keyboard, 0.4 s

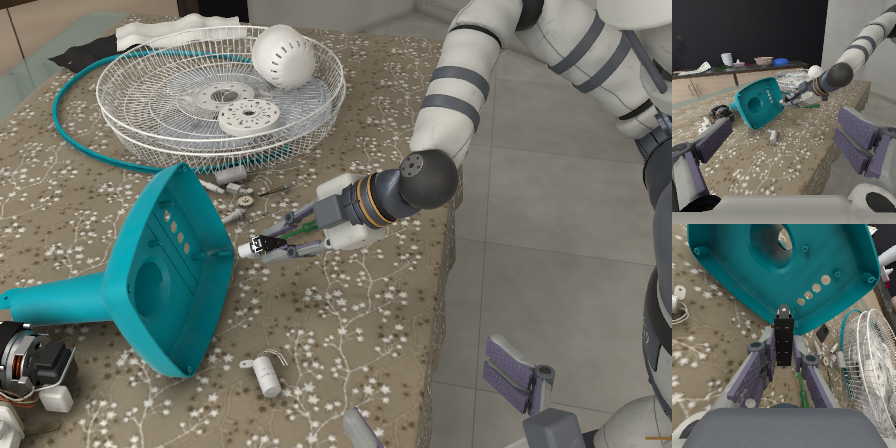R -77 561 628, -78 60 20, -26 -59 76, 20. L 67 417 301, -47 14 87, 88 4 47, 120. Camera 658, 0 64 77, 100 0 0

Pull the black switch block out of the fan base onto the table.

R> d23 f34 s11 i28 q15 l8 x6
